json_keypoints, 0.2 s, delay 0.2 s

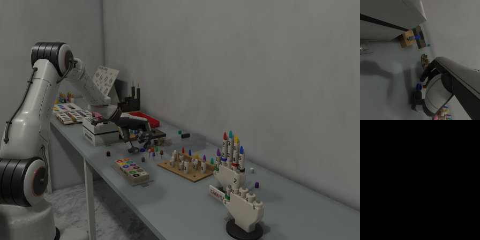R 719 131 3, -1 -51 -86, 99 -10 5, 18, tips 24 37 154, 24 92 156, 9 62 102, -14 58 88, -31 55 82. Base. Camera -328 -705 508, 82 50 -26, 53 -85 2
{"arm": {"points": [719.8, 191.5, 106.6, 699.6, 132.6, 2.3, 737.8, 128.8, 4.1], "thumb": [23.9, 37.3, 154.0], "index": [24.4, 92.5, 156.0], "middle": [8.9, 61.6, 102.1], "ring": [-13.8, 58.2, 87.6], "little": [-30.8, 55.5, 81.7]}, "base": [0.0, 0.0, 0.000]}

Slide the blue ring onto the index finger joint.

{"arm": {"points": [718.7, 172.7, 118.1, 700.1, 134.6, 4.2, 737.4, 128.9, 6.3], "thumb": [24.4, 38.9, 155.1], "index": [24.2, 92.4, 155.8], "middle": [8.9, 61.7, 104.9], "ring": [-13.8, 58.2, 91.8], "little": [-29.7, 55.4, 84.4]}, "base": [0.0, 0.2, 0.000]}
